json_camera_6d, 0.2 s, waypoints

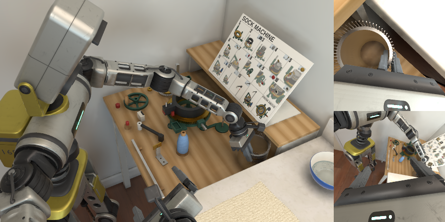R -20 174 672, -28 -23 93, 70 -71 3, 110. L 324 179 1224, 41 82 40, -56 57 -60, 11. Base. Camera 1061, 0 -72 -69
{"right": {"position": [-0.020, 0.174, 0.672], "rotation": [-0.658, -0.662, -0.359, 0.699, -0.714, 0.035], "gripper": 0.110}, "left": {"position": [0.324, 0.179, 1.224], "rotation": [0.717, -0.023, -0.696, -0.560, 0.574, -0.597], "gripper": 0.011}, "base": [0.000, 0.000, 0.000]}

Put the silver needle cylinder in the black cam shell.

{"right": {"position": [-0.020, 0.174, 0.672], "rotation": [-0.658, -0.662, -0.359, 0.699, -0.714, 0.035], "gripper": 0.110}, "left": {"position": [0.324, 0.180, 1.223], "rotation": [0.718, -0.024, -0.696, -0.560, 0.574, -0.598], "gripper": 0.000}, "base": [0.000, 0.000, 0.000]}
